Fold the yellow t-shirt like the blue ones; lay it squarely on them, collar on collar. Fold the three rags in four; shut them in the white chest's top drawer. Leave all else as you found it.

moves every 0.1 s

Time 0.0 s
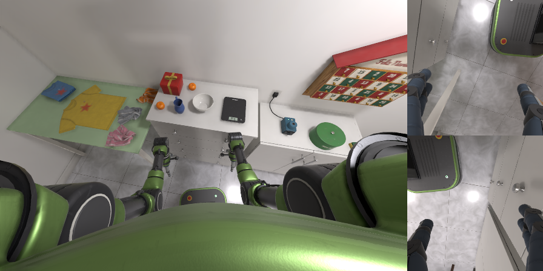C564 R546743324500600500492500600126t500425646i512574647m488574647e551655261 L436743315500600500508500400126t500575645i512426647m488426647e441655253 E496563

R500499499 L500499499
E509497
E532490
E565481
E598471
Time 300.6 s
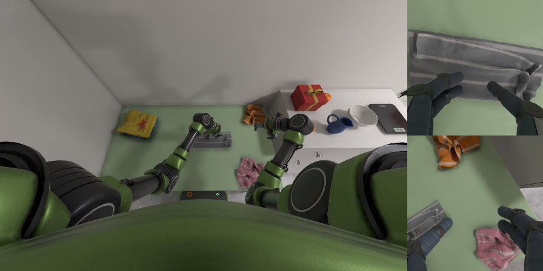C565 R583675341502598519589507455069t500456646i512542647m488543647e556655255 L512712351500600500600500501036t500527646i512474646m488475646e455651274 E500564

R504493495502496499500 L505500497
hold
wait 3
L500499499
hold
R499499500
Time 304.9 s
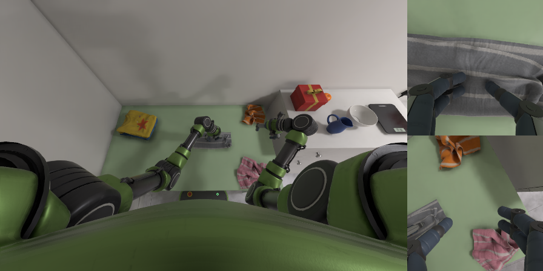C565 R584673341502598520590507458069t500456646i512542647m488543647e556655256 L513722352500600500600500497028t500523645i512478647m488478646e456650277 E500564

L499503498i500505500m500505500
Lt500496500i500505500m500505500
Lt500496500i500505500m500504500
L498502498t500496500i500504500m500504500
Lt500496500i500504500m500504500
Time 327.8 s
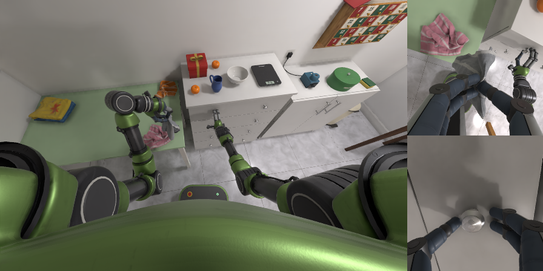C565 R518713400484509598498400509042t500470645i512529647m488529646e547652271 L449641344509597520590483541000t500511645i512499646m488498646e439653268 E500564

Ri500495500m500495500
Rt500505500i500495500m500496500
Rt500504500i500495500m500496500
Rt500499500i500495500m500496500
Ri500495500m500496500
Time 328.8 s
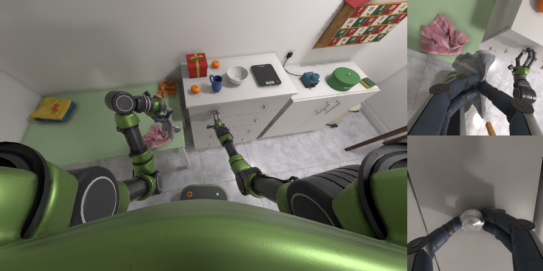C565 R518713400484509598498400509028t500472645i512516647m488518646e547652271 L449641344509597520590483541000t500511645i512499646m488498646e439653268 E500564

Ri500500499m500496500
Ri500501499m500496500
Rm500496500
Rm500496500
Ri500501500m500496500
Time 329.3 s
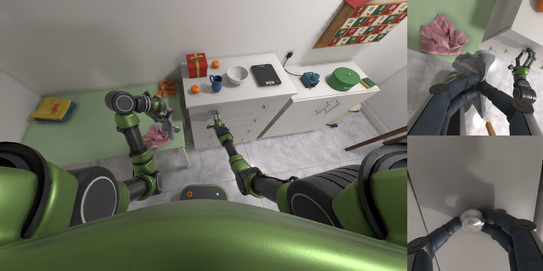C565 R518713400484509598498400509025t500472645i512517646m488512646e547652271 L449641344509597520590483541000t500511645i512499646m488498646e439653268 E500564

Rm500496500
Rm500496500
Rm500496500
Rm500495500
Rt500505499i500497499m500497499
Rt500513496i500491497m500491495
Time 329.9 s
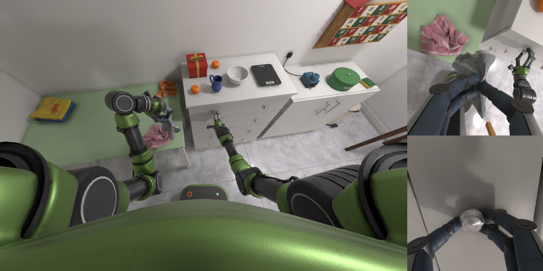C565 R518713400484509598498400509022t500474645i512517646m488507647e547652271 L449641344509597520590483541000t500511645i512499646m488498646e439653268 E500564

Rt500516495i500488496m500489494
Rt500518494i500487495m500487493
Rt500520493i500486494m500486493
Rt500521491i500484493m500485492
Rt500523489i500483492m500484491
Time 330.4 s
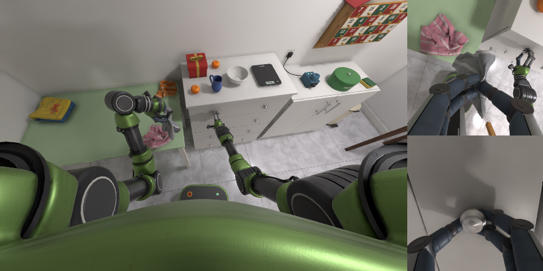C565 R518713400484509598498400509010t500479643i512512644m488501644e546652271 L449641344509597520590483541000t500511645i512499646m488498646e438653267 E500564

Rt500525488i500481491m500484491
Rt500526487i500481491m500484491
Rt500527486i500479490m500483491
Rm500485492
R499498494t500528487m500483491
R499498492
R499498489
R500498487
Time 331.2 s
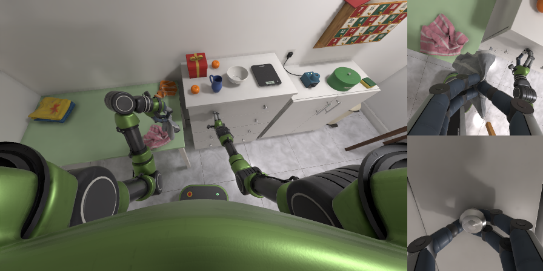C565 R519713400484509598498400509006t500481643i512510644m488497642e546652271 L449641344509597520590483541000t500511645i512499646m488498646e438653267 E500564

R500498484
R500498482
R500498479
R501498478
R501498477
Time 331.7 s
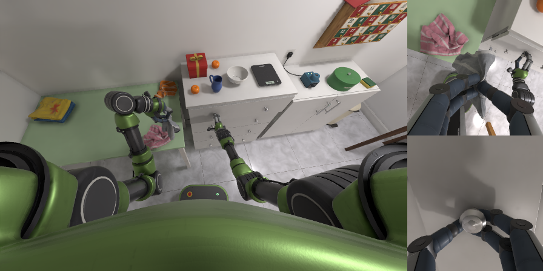C565 R519713395484509598498400509005t500481643i512510644m488496642e548654265 L449641344509597520590483541000t500511645i512499646m488498646e438653267 E500564

R501498477
R501498476
R502498474
R502498472
R502498471
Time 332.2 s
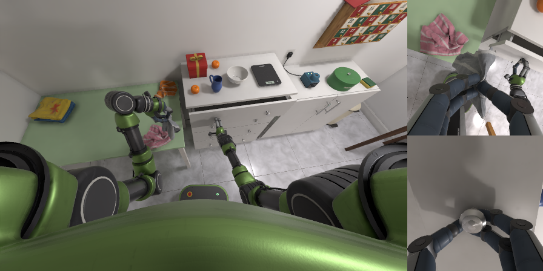C565 R521713385484509598498400509005t500481643i512510643m488495642e550655255 L449641344509598520590483541000t500511645i512499646m488498646e438653268 E500564

R502498471
R502498471
R502499471
R503499472
R503499472
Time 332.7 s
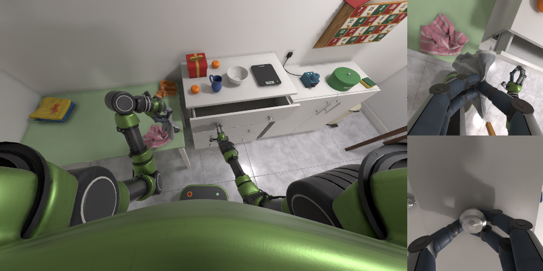C565 R523713374484509598498400508004t500482643i512510643m488495642e553655245 L449641344509597520590483541000t500511645i512499646m488498646e438653268 E500564

R503499471500500500500
R503499471
R503499471
R503499471
R503499471
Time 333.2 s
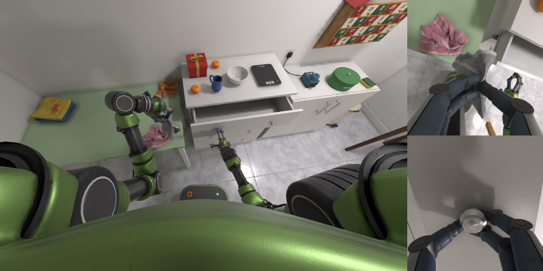C565 R525713363484508598498400508004t500482643i512510643m488495642e556654235 L449641344509597520590483541000t500511645i512499646m488498646e438653268 E500564

R503499471
R503499472
R503499472
R504499471
R503499473
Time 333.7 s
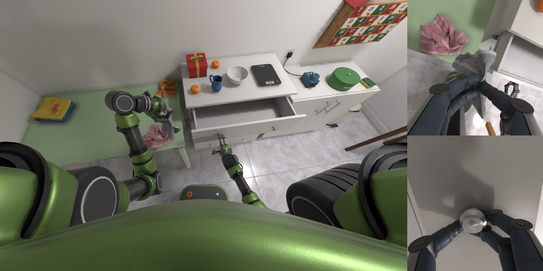C565 R526713352483508598498400508004t500482643i512510643m488495642e560652226 L449641344509597520590483541000t500511645i512499646m488499646e438653268 E500564

R503499475
R502499479
R502499483
R501499487
hold
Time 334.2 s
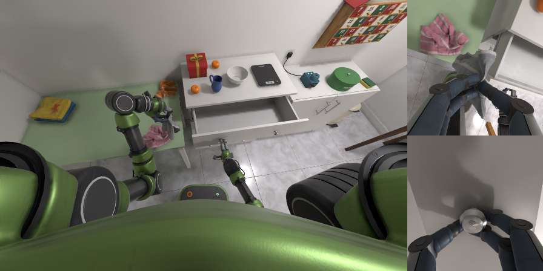C565 R528713345483508598498400508004t500482643i512510643m488495642e563650220 L449641344509597520590483541000t500511645i512499646m488498646e438653268 E500564

hold
R500499496
hold
hold
R500499495
R501499493
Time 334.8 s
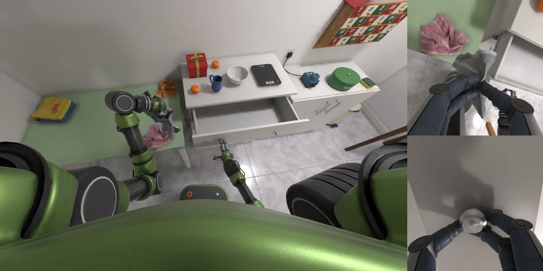C565 R528713344483508598498400508004t500482643i512510643m488495642e563650220 L449641344509597520590483541000t500511645i512499646m488498646e438653268 E500564

R501499491
R502499489
R502499489
R502499489
R501499490
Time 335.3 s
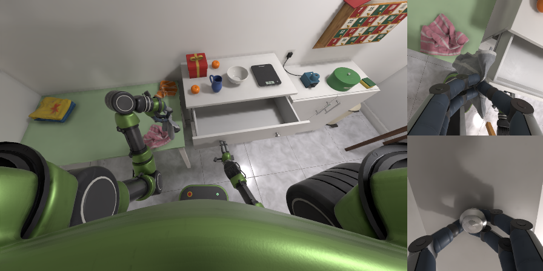C565 R529713341483508598498400508004t500482643i512510643m488495642e564649218 L449641344509597520590483541000t500511645i512499646m488498646e439653268 E500564

R501499490
R502499490
R502499489
R502499489
R501499489
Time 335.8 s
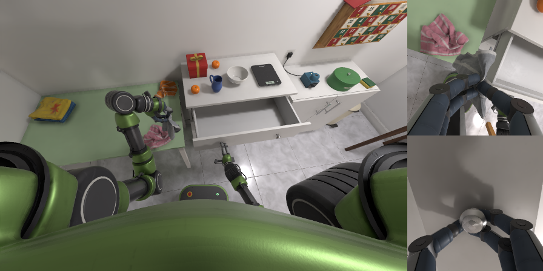C565 R529713338483508598498400508003t500482643i512510643m488494642e566648215 L449641344509597520590483541000t500511645i512499646m488498646e439653268 E500564

R501499490
R501499490
R502499489
R502499489
R502499489
